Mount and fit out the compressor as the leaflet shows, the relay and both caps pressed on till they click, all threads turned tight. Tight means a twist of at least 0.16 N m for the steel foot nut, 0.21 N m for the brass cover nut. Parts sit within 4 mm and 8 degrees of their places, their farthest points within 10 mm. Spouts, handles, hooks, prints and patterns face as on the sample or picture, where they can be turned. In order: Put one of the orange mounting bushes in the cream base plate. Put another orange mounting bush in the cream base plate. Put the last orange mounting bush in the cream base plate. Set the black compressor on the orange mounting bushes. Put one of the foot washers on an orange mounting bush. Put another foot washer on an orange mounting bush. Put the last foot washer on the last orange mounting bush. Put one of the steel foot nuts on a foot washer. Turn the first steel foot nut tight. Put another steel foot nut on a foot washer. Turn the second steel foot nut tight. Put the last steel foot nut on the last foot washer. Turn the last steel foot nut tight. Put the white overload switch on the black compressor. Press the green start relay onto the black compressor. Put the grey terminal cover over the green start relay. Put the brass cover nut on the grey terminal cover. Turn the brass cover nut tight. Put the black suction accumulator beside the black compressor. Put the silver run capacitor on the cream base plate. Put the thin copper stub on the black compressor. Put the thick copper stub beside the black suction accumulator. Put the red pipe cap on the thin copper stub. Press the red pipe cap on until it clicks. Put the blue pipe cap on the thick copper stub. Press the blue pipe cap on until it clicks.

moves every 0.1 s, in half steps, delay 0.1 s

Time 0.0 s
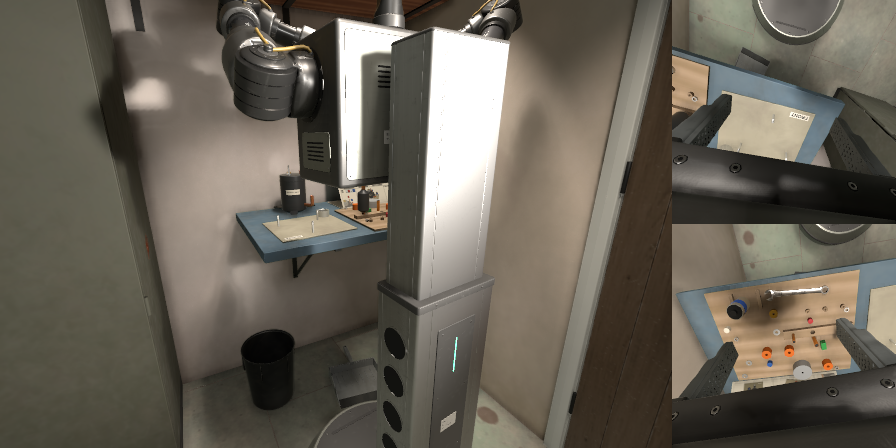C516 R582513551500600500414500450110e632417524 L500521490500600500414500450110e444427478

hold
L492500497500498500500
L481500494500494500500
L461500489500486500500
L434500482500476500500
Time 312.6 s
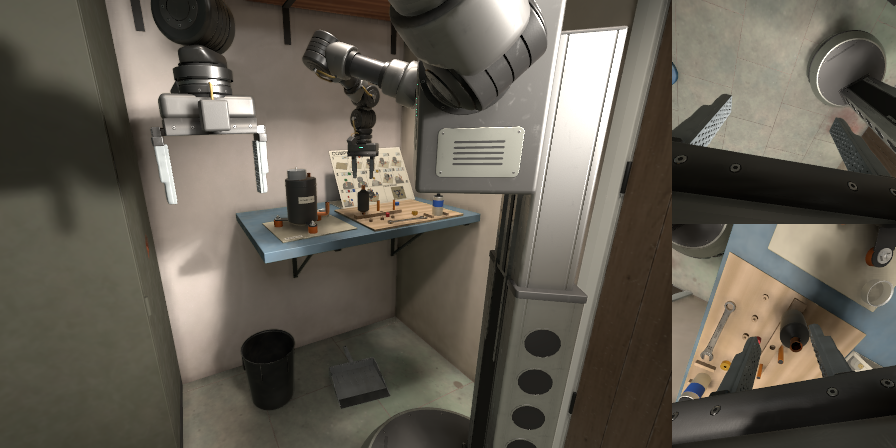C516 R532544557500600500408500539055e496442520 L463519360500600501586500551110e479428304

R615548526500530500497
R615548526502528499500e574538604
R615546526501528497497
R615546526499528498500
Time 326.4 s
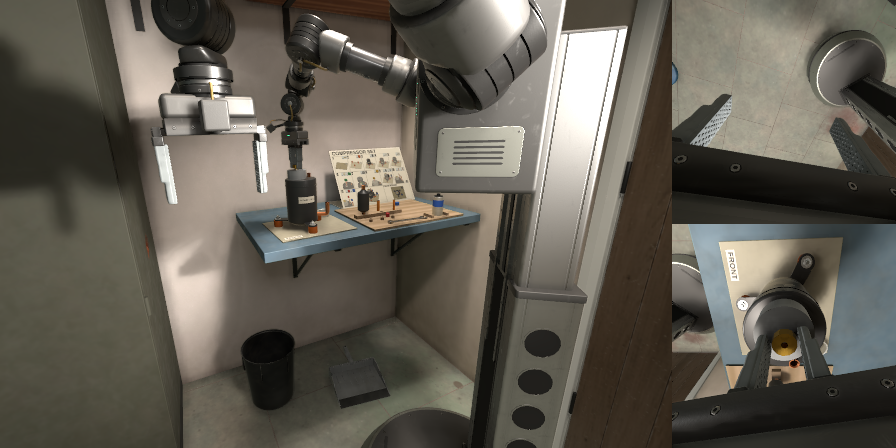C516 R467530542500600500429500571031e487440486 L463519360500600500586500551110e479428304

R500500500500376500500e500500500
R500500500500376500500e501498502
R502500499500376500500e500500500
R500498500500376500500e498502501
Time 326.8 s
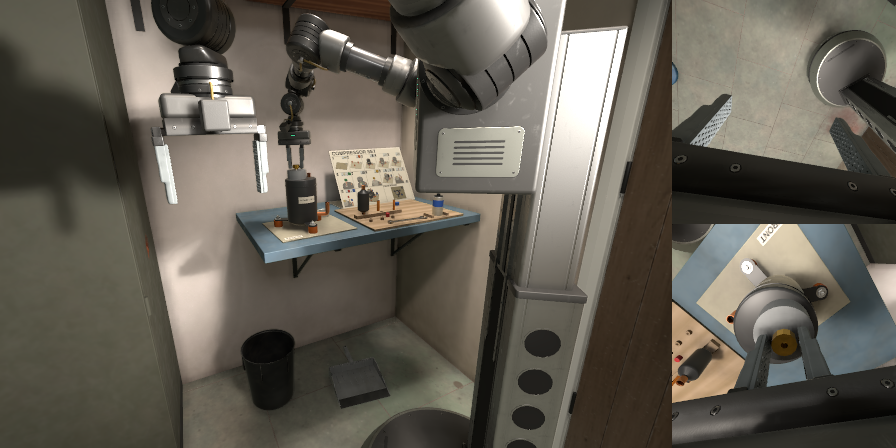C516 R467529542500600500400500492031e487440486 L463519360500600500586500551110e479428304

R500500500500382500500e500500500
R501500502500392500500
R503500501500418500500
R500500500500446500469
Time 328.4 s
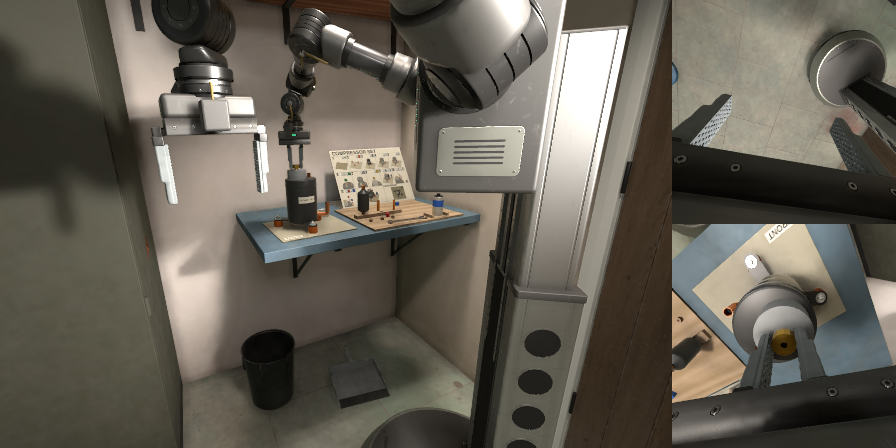C516 R467529542500600500400500499025e489437488 L463519360500600500586500551110e479428304

R503500501500626500500
R503500501500624500500
R502500499500624500500
R502500499500624500500
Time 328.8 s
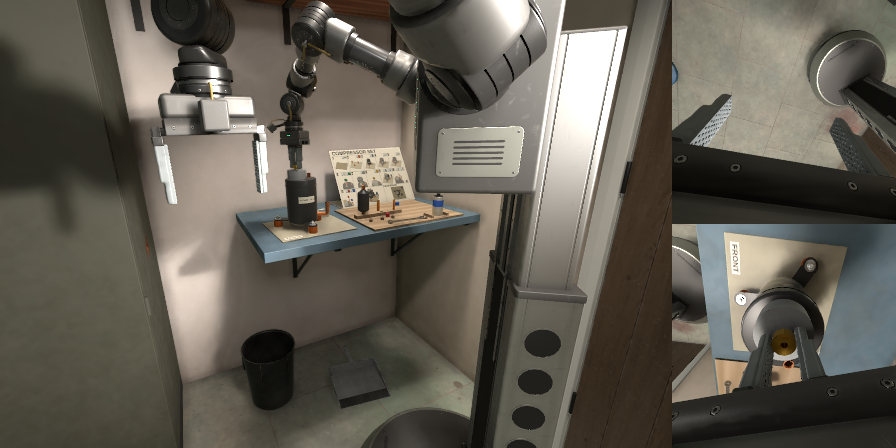C516 R467530542500600500435500576025e492432490 L462519360500600500586500551110e479428304

R502500499498624501500e504494507
R502500499498622501500e499502503
R502500499500624500500e497504499
R502500499500624500500e501500502
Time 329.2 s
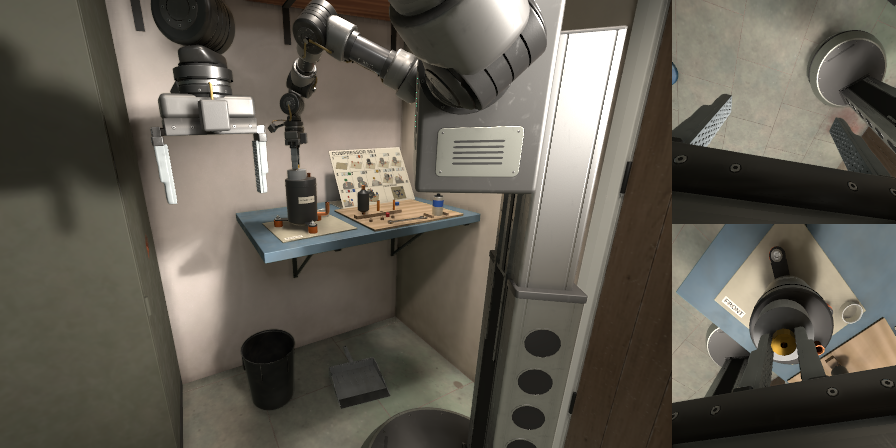C516 R467530542500600500506500600025e493430491 L462519360500600500586500551110e479428304

R502500499498624501500e498502501
R502500499498624501500e498502501
R502500499500624500500e498502501
R502500499500624500500e502498504
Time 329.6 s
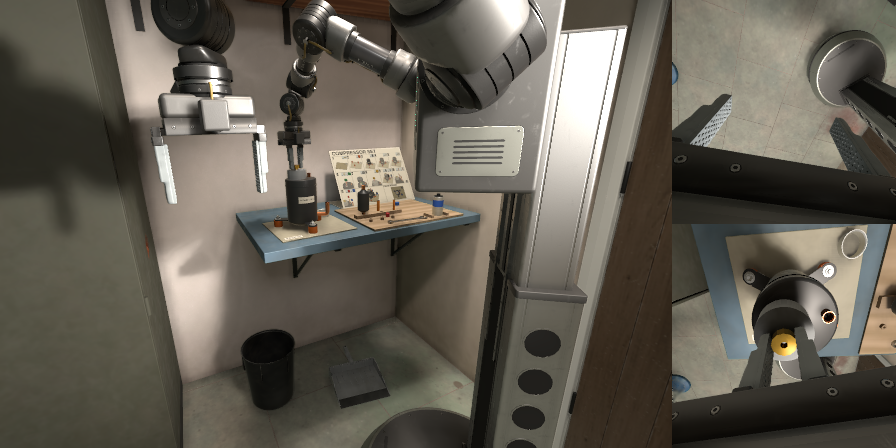C516 R467530542500600500586500551025e492431491 L462519360500600500586500551110e479428304

R502500499500626500500e501500502
R502500499500626500500e500502500
R502500499500622500500e501500502
R502500499500622500500e499502498
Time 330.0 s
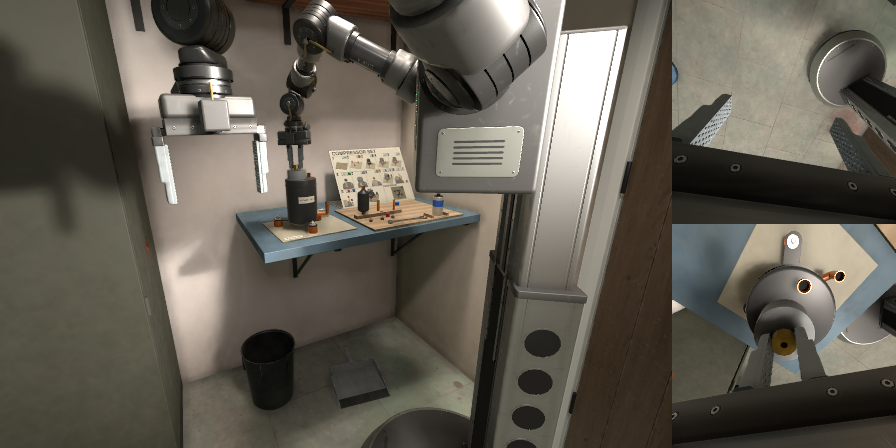C516 R467530542500600500594500467025e493430491 L463519360500600500586500551110e479428304

R502500499500620500500
R502500499500610500500
R502500499500582500500
R502500499500554500500
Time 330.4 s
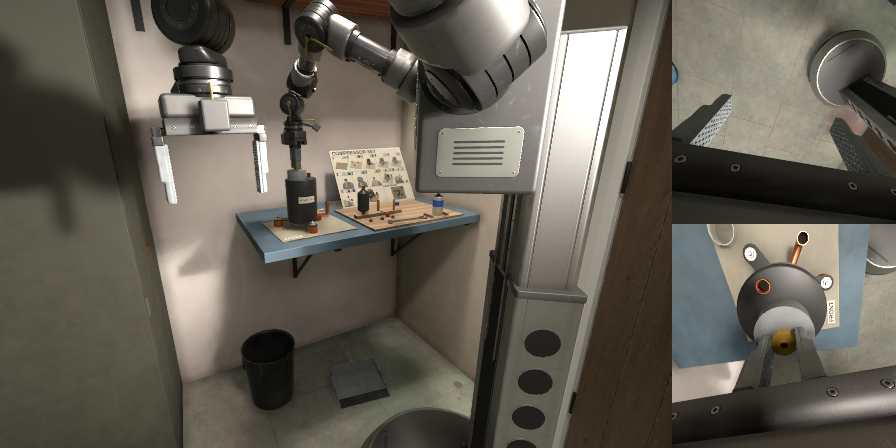C516 R467530542500600500543500410025e494429492 L463519360500600500586500551110e479428304

R500500500500528500500
hold
hold
hold
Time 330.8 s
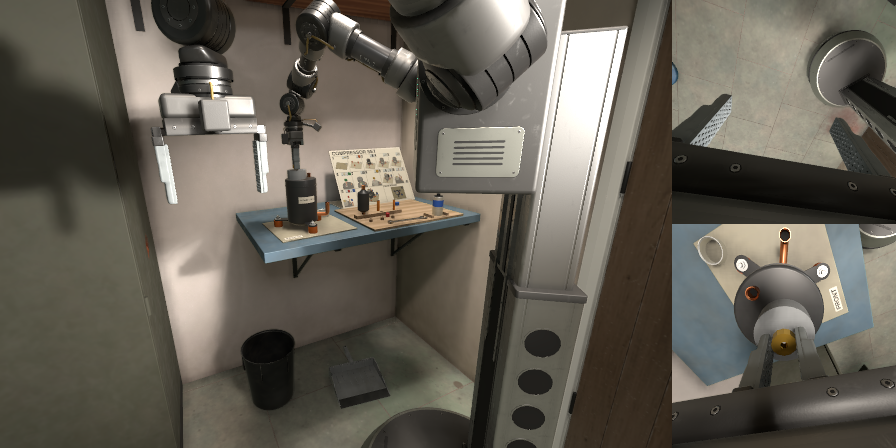C516 R467530542500600500526500403025e494428493 L463519360500600500586500551110e479428304

R500500500500500500510
R500500500500500500506
hold
hold
hold
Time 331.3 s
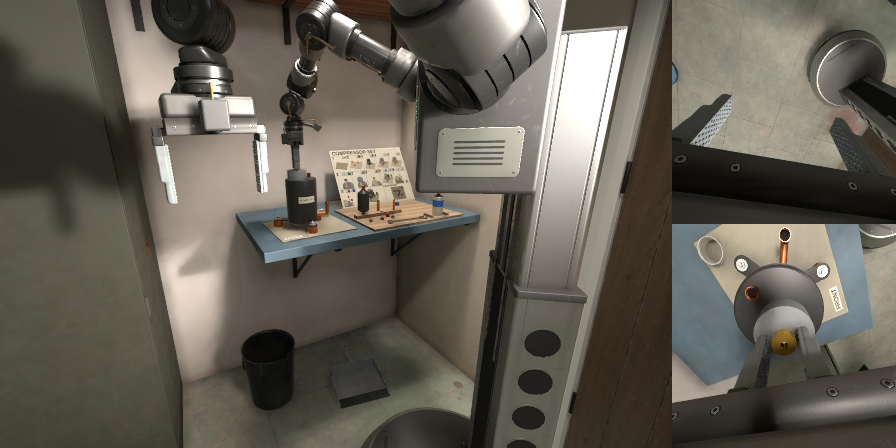C516 R467530542500600500526500403031e494428493 L463519360500600500586500551110e479428304

hold
R502498499500488500500
R502500499500468500500
R500500500500436500500
R500500500500406500500
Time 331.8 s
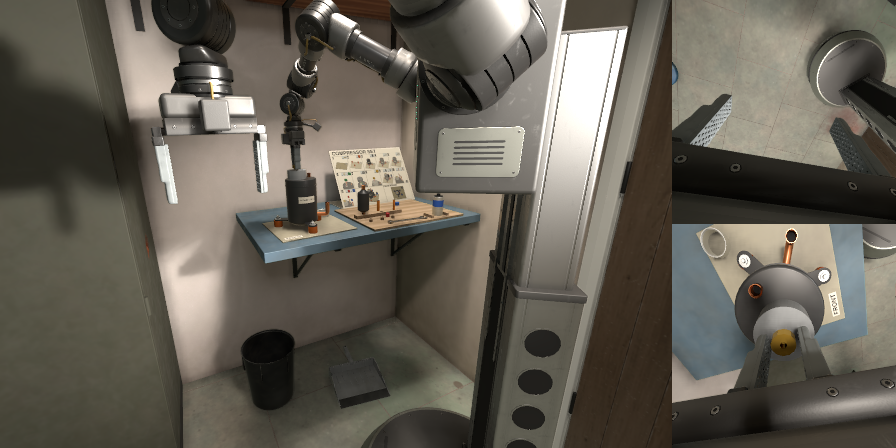C516 R467530541500600500540500408031e494429492 L463519360500600500586500551110e479428304

R500500500501386502500
R500500500501378502500
R500500500500376500500
R500500500500376500500
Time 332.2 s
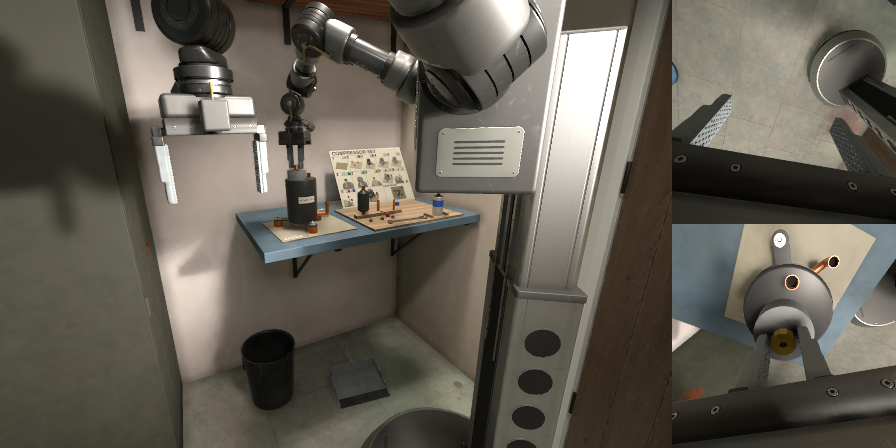C516 R467530542500600500593500464031e491433489 L463519360500600500586500551110e479428304

R500500500500376500500
R500500500500378500500
R500500500500376500500
R500500500500376500500
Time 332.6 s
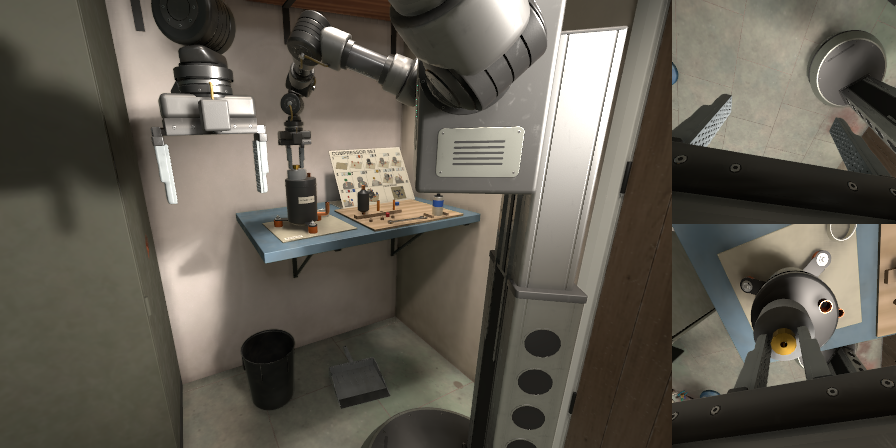C516 R467530542500600500592500539031e488438487 L463519360500600500586500551110e479428304

R500500500500376500500e497506499
R503500501500376500500
R503500501500376500500e504492503
R502500499500376500500
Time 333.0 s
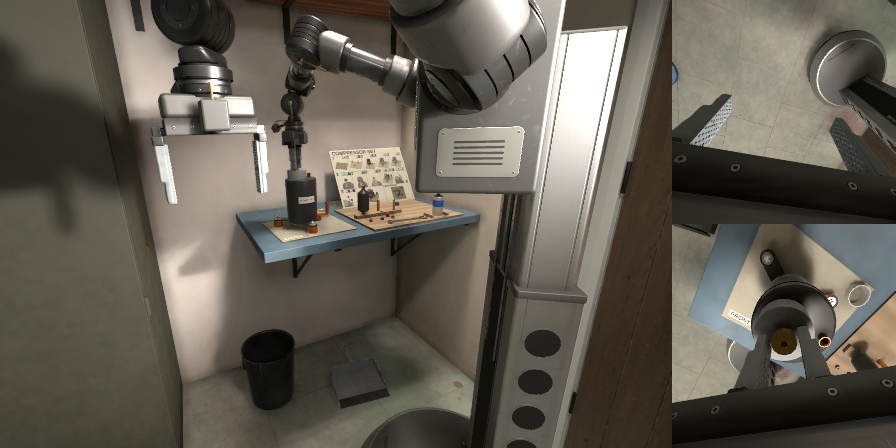C516 R467530542500600500519500598031e487441486 L463519360500600500586500551110e479428304

R500498500500376500500e504492503
R500500500500376500500
R500500500500376500500e501498502
R500500500500376500500e500500500
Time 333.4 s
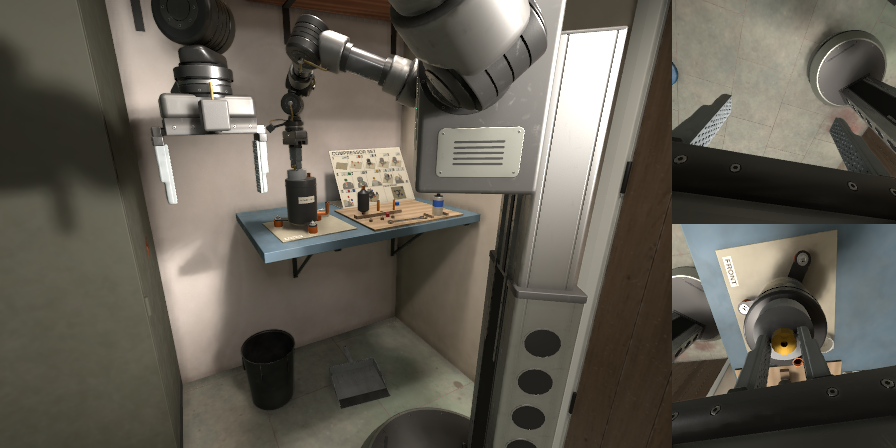C516 R467530542500600500437500578031e487441486 L463519360500600500586500551110e479428304

R500500500500376500500e502494504
R500500500500376500500e500498500
R500500500500376500500e500498500
R500500500500376500500e500500500
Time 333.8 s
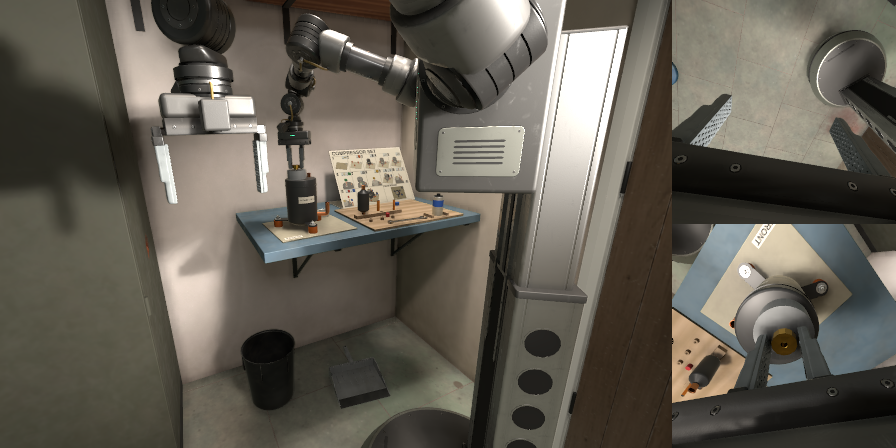C516 R467530542500600500400500503031e487440486 L463519360500600500586500551110e479428304

R500500500500378500500e500500500
R502500499500384500500e502498499
R502498499500404500500
R502498499500430500500
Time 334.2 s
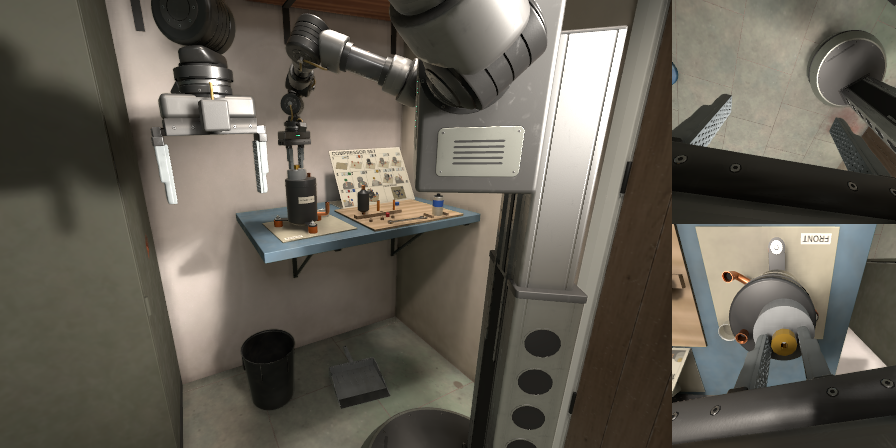C516 R467530542500600500430500428031e487440486 L463519360500600500586500551110e479428304

R500500500500460500469
hold
hold
R500500500500500500500
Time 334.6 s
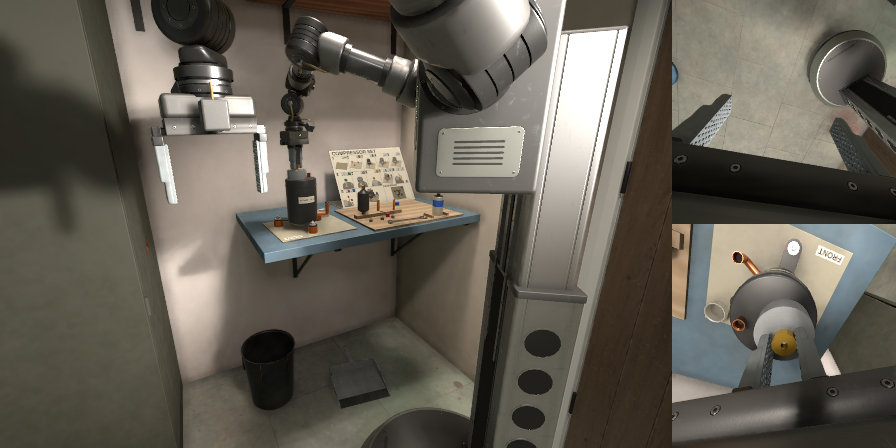C516 R467530542500600500450500413025e487442486 L463519360500600500586500551110e479428304

R500500500500510500500
R500500500500530500500
R500500500500560500500e507484505
R500500500500590500500
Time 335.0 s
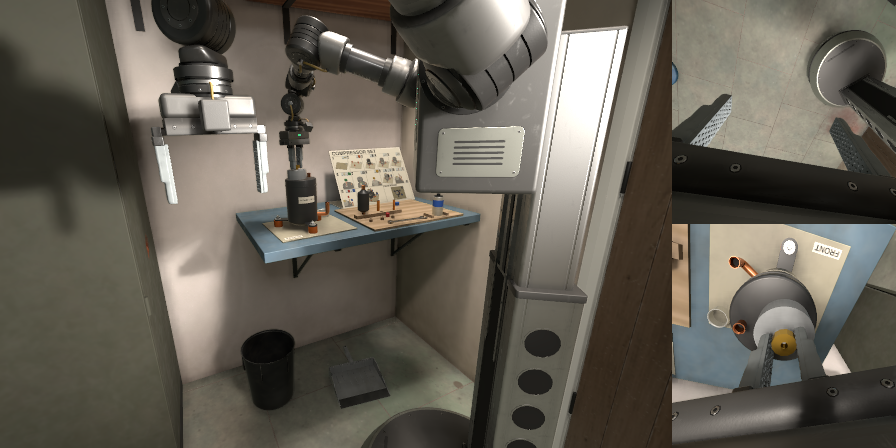C516 R467530542500600500439500421025e487441486 L463519360500600500586500551110e479428304

R500500500500610500500
R501500502500616500500e512476510
R501500502500620500500
R501500502500620500500
